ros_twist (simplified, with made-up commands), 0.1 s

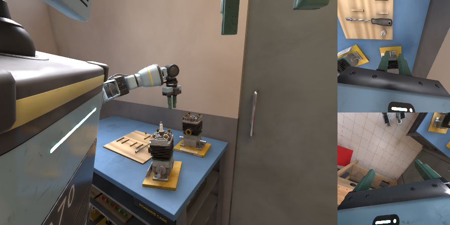R 358 -74 533, 0 0 -100, 0 100 0, 110. L 379 681 233, -1 1 -100, 82 57 0, 24. Base. Camera 236 -255 489, 12 95 -30, 99 -14 -4

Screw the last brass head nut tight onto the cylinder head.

right_twist: {linear: {x: 0.000, y: 0.000, z: 0.000}, angular: {x: 0.00, y: 0.00, z: 0.00}}
right_gripper: {position: 0.110}
left_twist: {linear: {x: -0.186, y: 0.150, z: -0.117}, angular: {x: 0.04, y: -0.08, z: 1.33}}
left_gripper: {position: 0.024}
cmd_vel: {linear: {x: 0.000, y: 0.000}, angular: {z: 0.00}}
